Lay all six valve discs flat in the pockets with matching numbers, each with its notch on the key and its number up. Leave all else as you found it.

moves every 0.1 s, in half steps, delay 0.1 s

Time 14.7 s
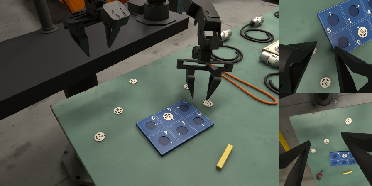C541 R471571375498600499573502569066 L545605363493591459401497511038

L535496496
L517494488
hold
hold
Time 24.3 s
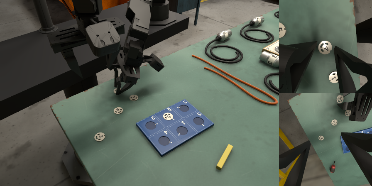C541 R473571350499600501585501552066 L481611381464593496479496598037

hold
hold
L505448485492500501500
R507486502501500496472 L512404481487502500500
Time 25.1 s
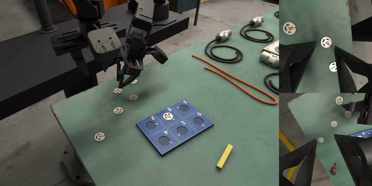C541 R473574352497600504587500549038 L485602381464593495479498598038

R514584599530518507500 L662448479494462500500
R517592604533520510500 L674458482494460500500
R524592604533522510500 L672468484494462500500
R529590600530522508500 L669476485494464502500
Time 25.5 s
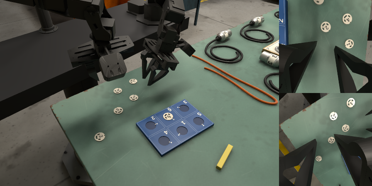C541 R475588366494598519592498540038 L508600379466593489461497592038

R529580589526522508500 L668476484494464502500
R528568575521522505500 L664474483494466502500
R523546553515516501500 L645476483494470500500
R519526531508510499500 L614478486494478500500
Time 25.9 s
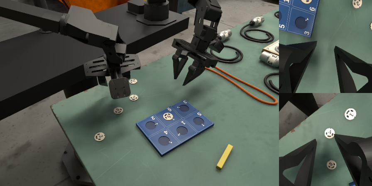C541 R478604378489594533596501528038 L534600378468593483445497583038

R519506517 L572478488494486500500
L536478487
hold
hold
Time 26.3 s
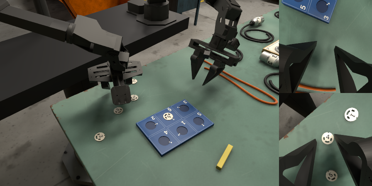C541 R478608380489593535597502526038 L545600378469593480439497579038

R515494512
R519506517
R519508517
R516498516502500493500
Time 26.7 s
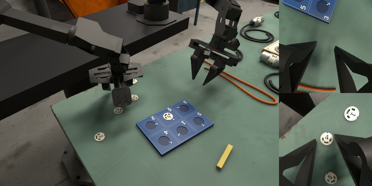C541 R479611380489593535597502525038 L545600378469593480439497579038

hold
hold
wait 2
R509482507
R508482506501500496486
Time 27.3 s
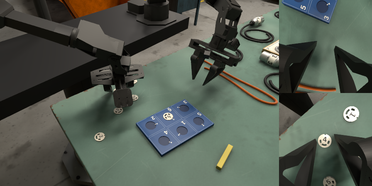C541 R480612381490593535597501525038 L545600378469593480439497579038

hold
hold
R508482506501500496493
hold
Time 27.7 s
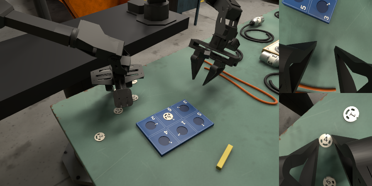C541 R480612381490593535597501525027 L545600378469593480439497579038

hold
R508482506501500496504
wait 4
R515444499500506494500
R521410488497518492500
R537386468493542492500
R560374441489570487500
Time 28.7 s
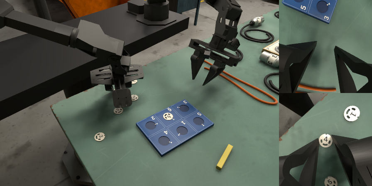C541 R479611381489593535597503522027 L545600378469593480439497579038

R580398402486600479500
R595428367486620473500
R606446344492630465500
R609458333498632458500
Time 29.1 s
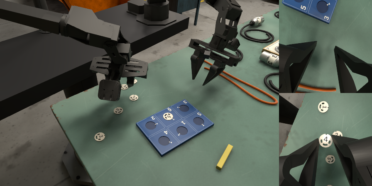C541 R488601371507596529597500476027 L545600378469593480439497579038

R609472333508632455500
R603484341515628452500
R593492361525616455500
R579508386528598460500
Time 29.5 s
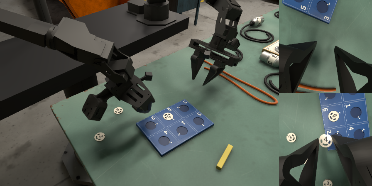C541 R504600346541590512553487416027 L545600378469593480439497579038

R558508423524568472500
R543498453514540480500
R529486479508518487500
R520478491503508490500
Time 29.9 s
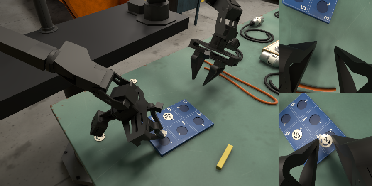C541 R512606332556583502510495401027 L545600378469593480439497579038

hold
hold
R519476487
R519484483
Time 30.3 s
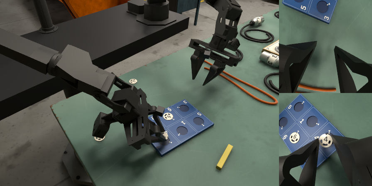C541 R513607331557582502508497400027 L545600378469593480439497579038

R519484481
hold
hold
hold
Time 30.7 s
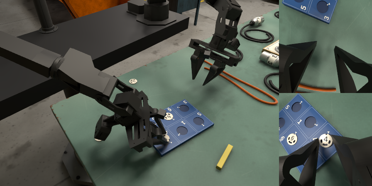C541 R514609331557582502507497400027 L545600378469593480439497579038

hold
hold
R513470489497500492511
hold
hold
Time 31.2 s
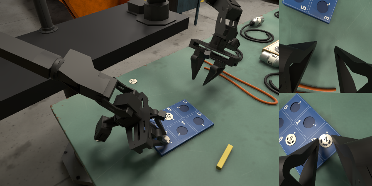C541 R514609330557582502507497400030 L545600378469593480439497579038

hold
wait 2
R513440495495494491500
R513414502488484491500
R502404523483466495500
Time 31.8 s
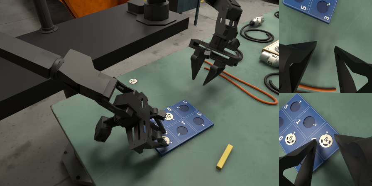C541 R514609330556582502509496400038 L545600378469593480439497579038

R491400548479450501500
R475412579479434507500
R459434612484422516500
R450442634488412519500
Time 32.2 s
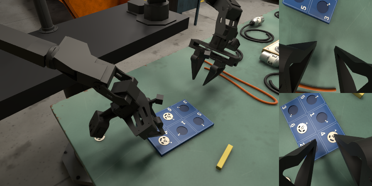C541 R510603336550586508536488407038 L545600378469593480439497579038

R448442643493408517500
R444454643499406515500
R445472634503406514500
R451488619505414509500
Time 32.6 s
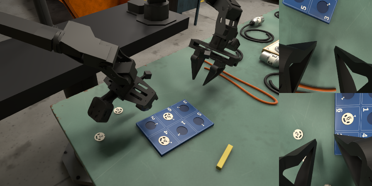C541 R499604357527593525578494437038 L545600378469593480439497579038

R460504599506424504500
R480520569504448501500
R501516540502470495500
hold
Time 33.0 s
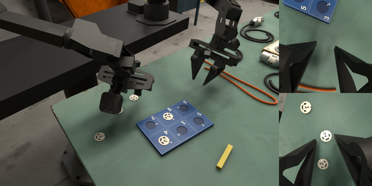C541 R492608371510593535596500472038 L545600378469593480439497579038

R517488507
hold
hold
R520486508
